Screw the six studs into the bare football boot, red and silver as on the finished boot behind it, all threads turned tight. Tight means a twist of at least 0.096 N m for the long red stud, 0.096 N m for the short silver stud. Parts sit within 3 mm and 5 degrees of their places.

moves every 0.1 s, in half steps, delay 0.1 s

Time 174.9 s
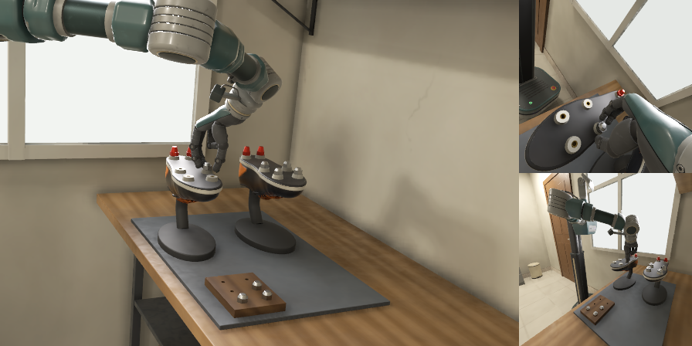C514 R482583585500600500420500561029t515525624i524568625m506568625r490540565l478539559e473510503

R502452491500496500500r500500501
R508434480500490500500
R525448450500474500500
R545478416500458500500
R560500397500448500500
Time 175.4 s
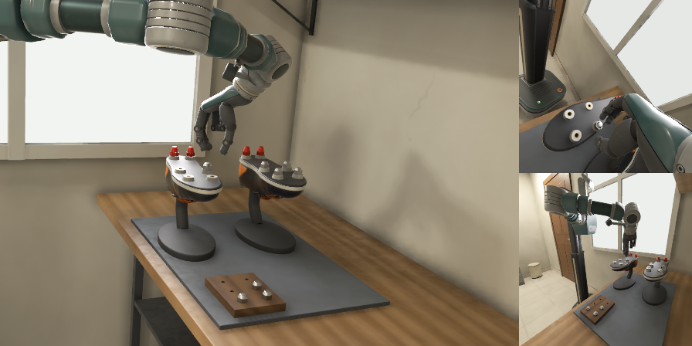C514 R487572578500600500413500550030t515524624i524570625m506569626r490540566l478539559e472507500

R561508395498446500500
R558520397498444498500e502502508
R554536402498440498500e505506517
R550558411498440498500e509516527
R542580423498440500500
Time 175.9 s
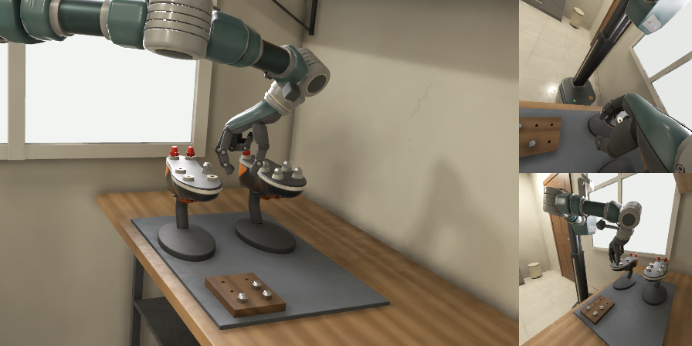C514 R502577551500600501400500502030t515524624i524570625m506569626r490540566l478539559e472508499

R536594432498442498500
R533600437498444498500
R531600441498446498500
R530598443498448498500
R523582453500456498500
